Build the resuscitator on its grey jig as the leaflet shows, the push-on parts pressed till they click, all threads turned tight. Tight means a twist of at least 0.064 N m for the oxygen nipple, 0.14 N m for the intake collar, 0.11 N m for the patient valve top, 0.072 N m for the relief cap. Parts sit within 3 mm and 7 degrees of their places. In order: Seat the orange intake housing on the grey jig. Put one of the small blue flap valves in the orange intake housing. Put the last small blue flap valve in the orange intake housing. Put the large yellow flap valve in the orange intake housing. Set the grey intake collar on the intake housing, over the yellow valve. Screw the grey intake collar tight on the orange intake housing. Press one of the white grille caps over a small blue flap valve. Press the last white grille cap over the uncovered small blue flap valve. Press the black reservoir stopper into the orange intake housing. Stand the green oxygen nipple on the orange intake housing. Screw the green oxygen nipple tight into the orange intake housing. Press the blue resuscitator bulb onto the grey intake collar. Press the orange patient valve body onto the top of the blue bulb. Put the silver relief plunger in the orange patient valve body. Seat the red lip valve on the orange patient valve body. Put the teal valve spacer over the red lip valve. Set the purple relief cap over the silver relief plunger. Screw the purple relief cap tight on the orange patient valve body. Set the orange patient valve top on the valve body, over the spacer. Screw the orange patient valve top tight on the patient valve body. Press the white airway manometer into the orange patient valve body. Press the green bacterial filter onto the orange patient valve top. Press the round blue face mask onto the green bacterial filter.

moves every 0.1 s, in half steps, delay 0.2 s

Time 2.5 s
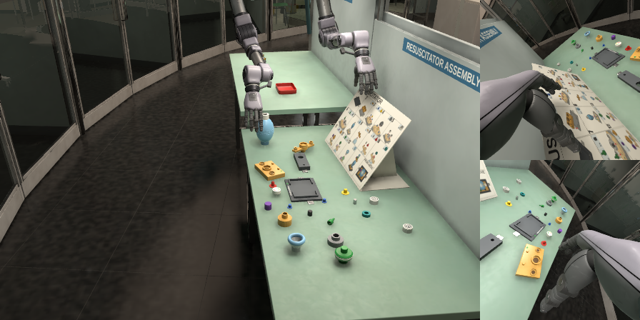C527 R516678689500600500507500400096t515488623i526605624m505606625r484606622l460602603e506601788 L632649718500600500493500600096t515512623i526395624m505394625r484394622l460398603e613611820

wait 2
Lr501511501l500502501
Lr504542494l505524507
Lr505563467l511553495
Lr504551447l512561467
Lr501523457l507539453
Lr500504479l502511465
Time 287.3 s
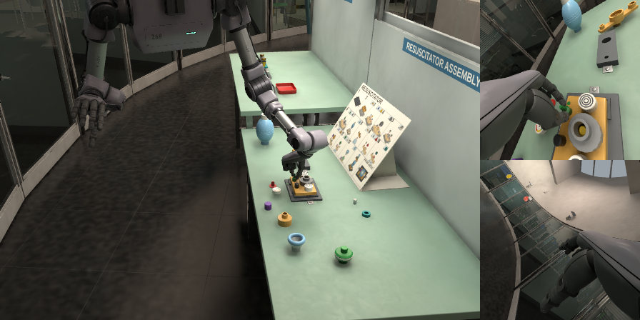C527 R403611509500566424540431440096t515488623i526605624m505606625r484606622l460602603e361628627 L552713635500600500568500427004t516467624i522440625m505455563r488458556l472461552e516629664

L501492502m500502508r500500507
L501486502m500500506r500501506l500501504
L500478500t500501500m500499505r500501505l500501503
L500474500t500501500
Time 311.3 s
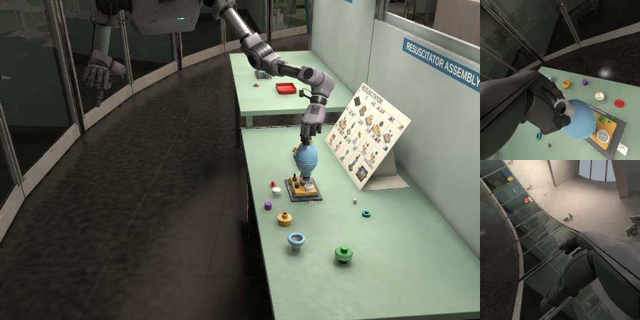C527 R382611591499566424540431440096t515488623i526605624m505606625r484606622l460602603e341628709 L562671630500600500544500590027t516474624i522431626m505433625r488457556l472460551e520608706

hold
L511502514490500504500
L522506527482500509500
L523510535480500510500
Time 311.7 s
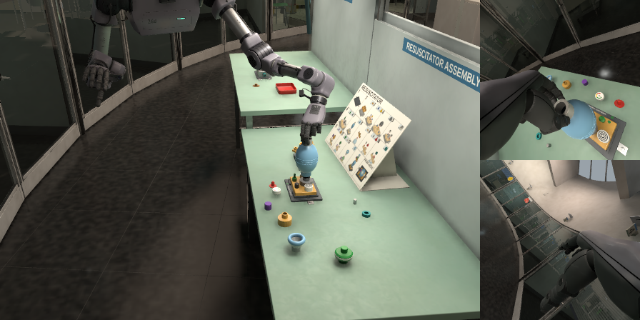C527 R382611591499566424540431440096t515488623i526605624m505606625r484606622l460602603e341628709 L562671630500600500544500590027t515474624i522432626m505433625r488457556l472460551e520608706

L517510530480500510500
L508508516487500506500
L503506505
L501504497
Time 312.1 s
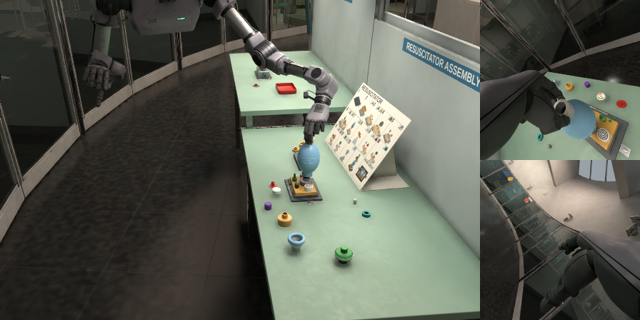C527 R382611592499566424540431440096t515488623i526605624m505606625r484606622l460602603e341628709 L566673635493599486543515589027t515474624i522432626m505433625r488457556l472460551e525608714

L500502496
L497500495
L496500493
L497500492
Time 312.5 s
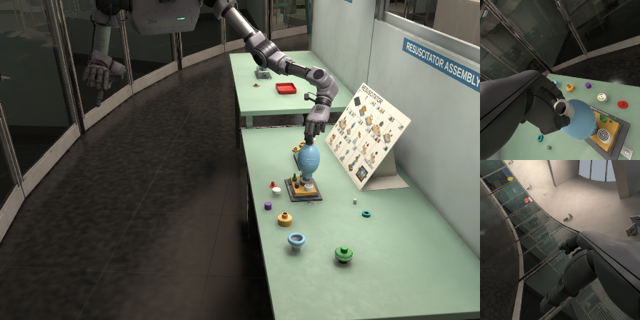C527 R382611591499566424540431440096t515488623i526605624m505606625r484606622l460602603e341628709 L567674636492598484543518588027t515474624i522432626m505433625r488457556l472460551e526607714

L497498492
L495500489503500498500
L493500485507500496500
L490500480511500495500
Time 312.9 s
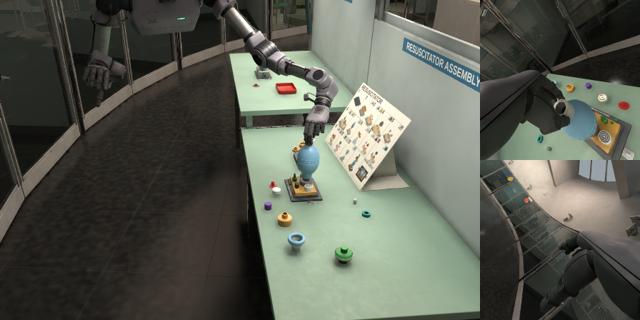C527 R382611591499566424540431440096t515488623i526605624m505606625r484606622l460602603e342628709 L566674634492599485543517588027t515474624i522432626m505433625r488457556l472460551e525607713

L489500479513500494500
L489500479515500493500
L491500482515500493500
L495500489508500495500
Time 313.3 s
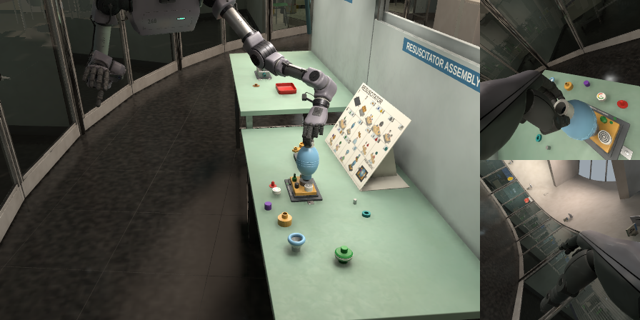C527 R382611592499565424540431440096t515488623i526605624m505606625r484606622l460602603e342628709 L564674631496600493544508590027t515474624i522432626m505433625r488457556l472460551e522607707

L501498497
hold
hold
hold
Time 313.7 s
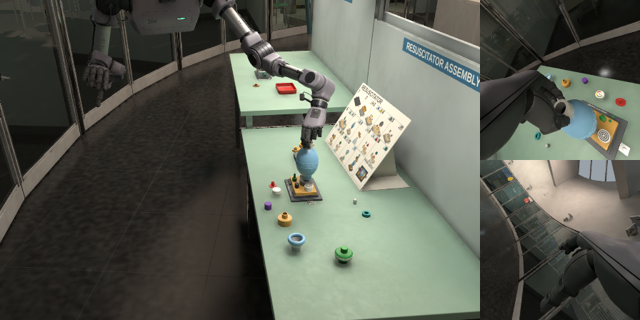C527 R382611591499566424540431440096t515488623i526605624m505606625r484606622l460602603e342628709 L563674629500600500544500590027t515474624i522432626m505433625r488457556l472460551e520606703

L501504502
L501510502
L500512500
L499512498
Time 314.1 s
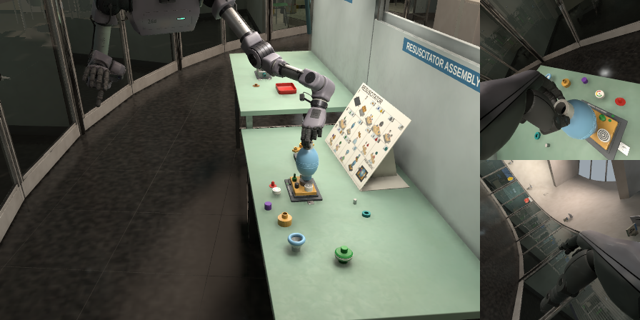C527 R382611591499566424540431440096t515488623i526605624m505606625r484606622l460602603e341628709 L563675629500600500544500590027t515474624i522432626m505433625r488457556l472460551e520606703

L500512500
L500514500
L497520502
L495524503
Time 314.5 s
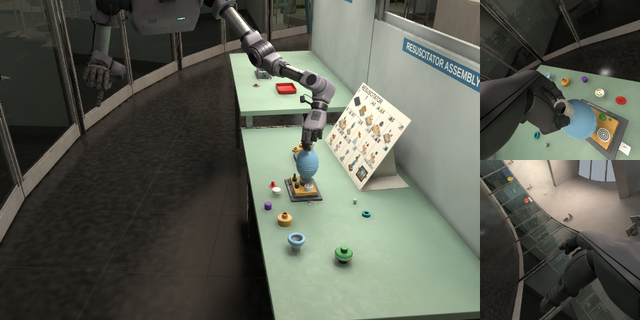C527 R383611591499565424540431440096t515488623i526605624m505606625r484606622l460602603e341628709 L564677629500600500544500590027t515474624i522432625m505433625r488457556l472460551e520605701

L493528507
L494530506t507452475i498526490m500522489
L493530507
hold
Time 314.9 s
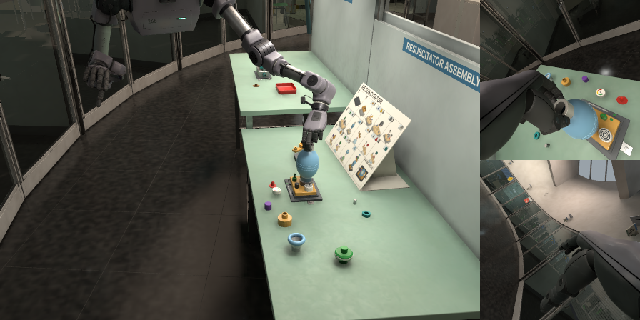C527 R383611591499565424540431440096t515488623i526605624m505606625r484606622l460602603e342628709 L564677628500600499544500590026t514475624i522432625m505435624r488457556l472460551e521603700

hold
L491512508
L491500508
L494496506
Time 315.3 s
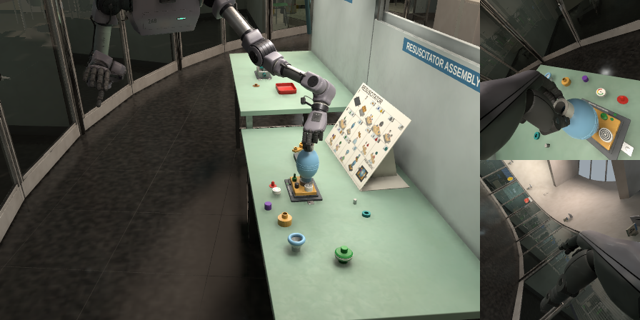C527 R383611591499566424540431440096t515488623i526605624m505606625r484606622l460602603e342628709 L564678628500600499544500590026t514475624i522432625m505435624r488457556l472460551e521603699

L497494502
hold
hold
Lt505462484i498520494m500516493
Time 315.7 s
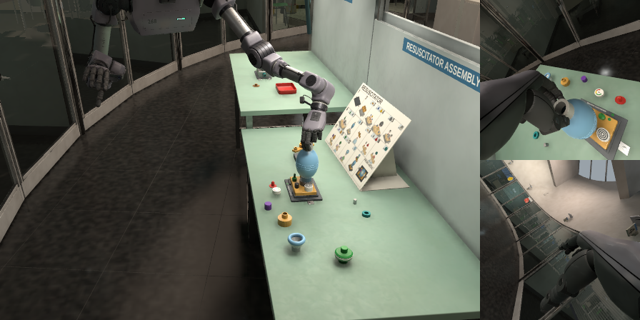C527 R382611591499566424540431440096t515488623i526605624m505606625r484606622l460602603e341628709 L564677629500600500544500590026t514475624i522432625m505435624r488457556l472460551e520605702

Lt502486497i499507499m500506498
Lt500501500i500499500m500499500
L499496498
Lm500499500
Lt500500499i500499500m500499500
Lt501502500i500497500m500497500
Lt501506499i501493500m500493500r500501503l500501502
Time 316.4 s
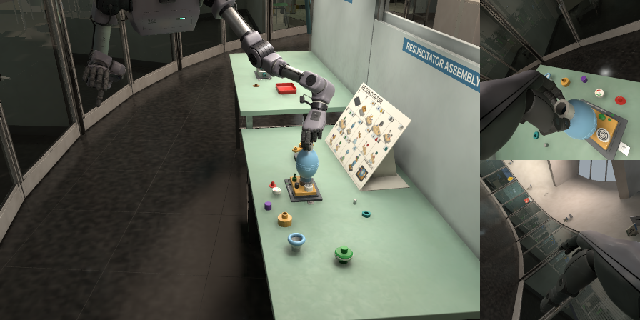C527 R382611591499566424540431440096t515488623i526605624m505606625r484606622l460602603e341628709 L563677629500600500544500590031t513478625i522431625m505433624r488457556l472460551e520605702

Lt502508500i501491500m500489501r500501505l500501504
Lt501509500i501489500m500488501r500501505l500501504
Lt501507500i501490500m500489500r500501505l500501505
Li501495500m500494500r500501504l500501504
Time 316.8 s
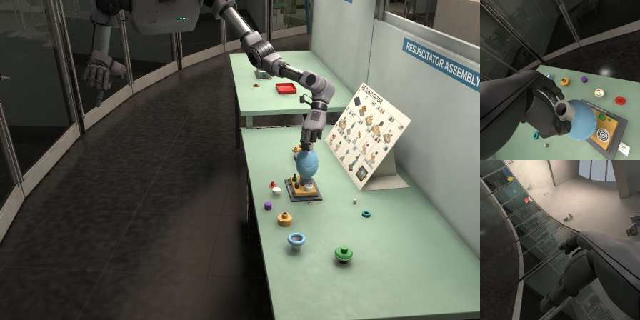C527 R382611591499566424540431440096t515488623i526605624m505606625r484606622l460602603e341628709 L563677629500600500544500590046t514484624i523423625m505424625r488458560l472461554e520605702

Li500499500m500498500r500502504l500501504
Li500502500m500501500
hold
L500496500
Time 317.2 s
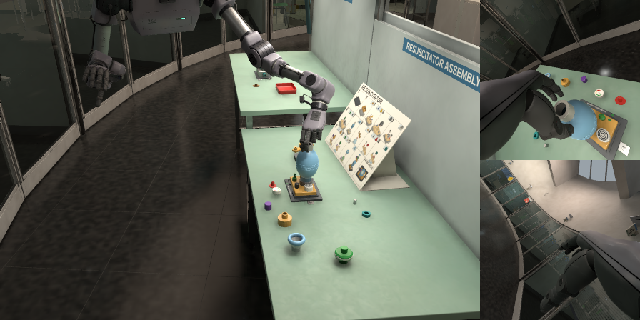C527 R382611591499566424540431440096t515488623i526605624m505606625r484606622l460602603e341628709 L563677629500600500544500590058t515490624i524416626m505416625r489460565l473462559e520605702

L500490500t500499500
L501476502
L502466511500496500500
L503472538500492500500
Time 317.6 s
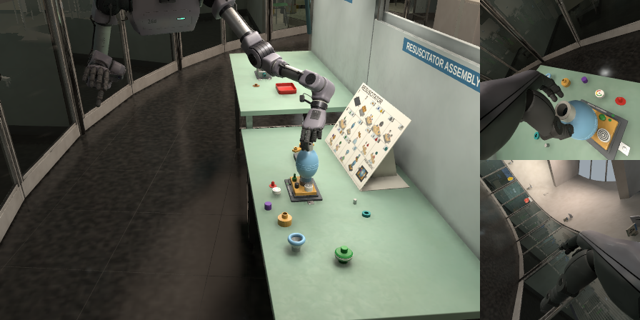C527 R382611591499566424540431440096t515488623i526605624m505606625r484606622l460602603e341628709 L563675629500600500544500590057t515490624i524417626m505417625r489460566l473462559e520606702

L505488568500488500500
L506502588500484500500
L508508599501482502500
L510512605499482503500
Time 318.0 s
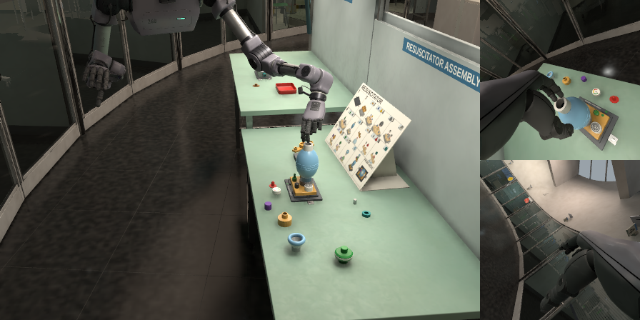C527 R382611591499566425540431440096t515488623i526605624m505606625r484606622l460602603e341628709 L564670639501600500537500593057t515489624i524417626m505417625r489460566l473462559e521612716

L511516602498482501500
L509518603500482500500
L508522606500482500500
L509524603500482500500
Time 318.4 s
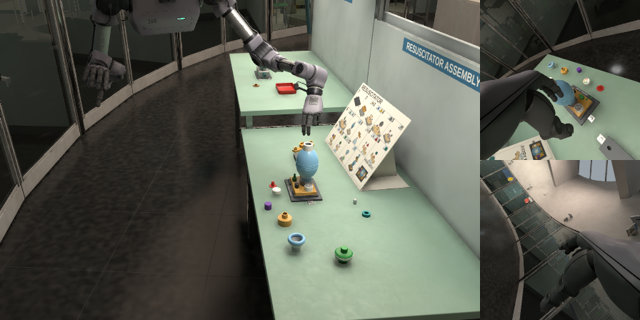C527 R382611591500566425540431440096t515488623i526605624m505606625r484606622l460602603e341628709 L566673662500600500524500597057t515489624i524417626m505417625r489460566l473462559e524615743

L511526602500480500500
L511530600498480501500
L508534599498482501500
L508538599500482500500
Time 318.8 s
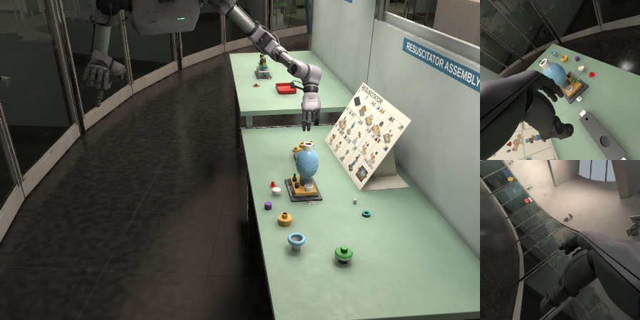C527 R382611591500566425540431440096t515488623i526605624m505606625r484606622l460602603e341628709 L568678685501600500510500600057t515489624i524417626m505417625r489460566l473462559e527607769

L507544593501482502500
L508552587501482502500
L508558580500482500500
L505564568500484500500
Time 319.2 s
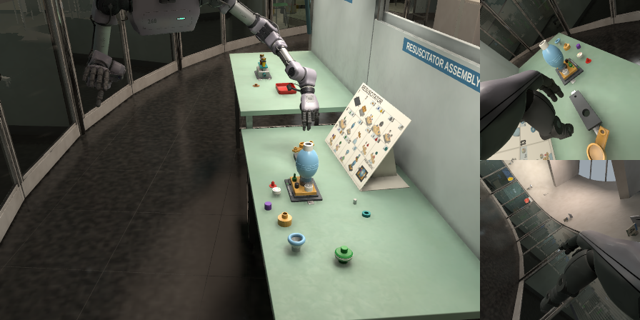C527 R382611592499566425540431440096t515488623i526605624m505606625r484606622l460602603e341628709 L570687706500600500496500600057t515489624i524417626m505417625r489460566l473462559e529596783

L503564550502486499500
L503560531502488499500
L503552519500490500500
L502540511500492500500
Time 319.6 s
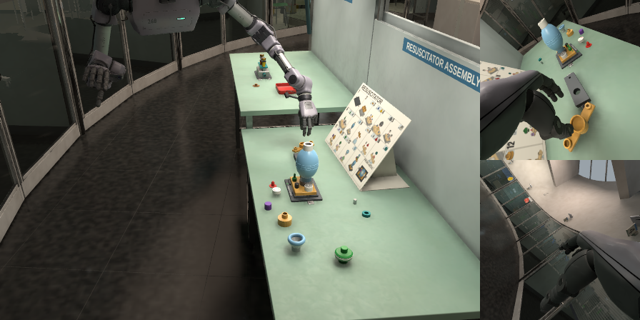C527 R382611591499566424540431440096t515488623i526605624m505606625r484606622l460602603e341628709 L571701719500600500484500599057t515489624i524417626m505417625r489460566l473462559e524599785

L500530504502494499500
L500516500
hold
hold
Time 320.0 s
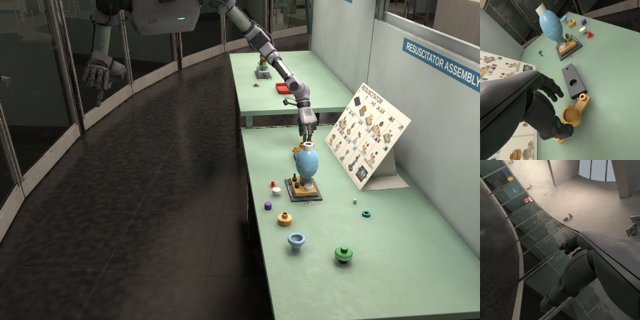C527 R382611591499565424540431440096t515488623i526605624m505606625r484606622l460602603e342628709 L572709721500600500478500598057t515489624i524417626m505417625r489460566l473462559e520606781

L500500500
hold
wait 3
L501518502t500496500i500503500m500503500
L501534502t500495500i500505500m500505500
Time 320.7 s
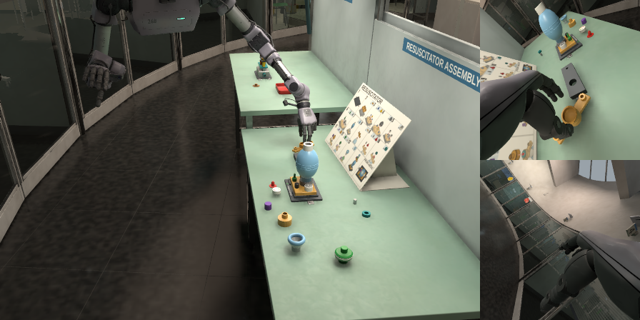C527 R382611591499566424540431440096t515488623i526605624m505606625r484606622l460602603e341628709 L572709721500600500478500598057t515489624i524417626m505417625r489460566l473462559e520607781

L499536498t500495500m500505500
L499528498t500495500i500505500m500505500
L501522502500500500500i500505500m500505500
L500514500t500496500i500505500m500505500
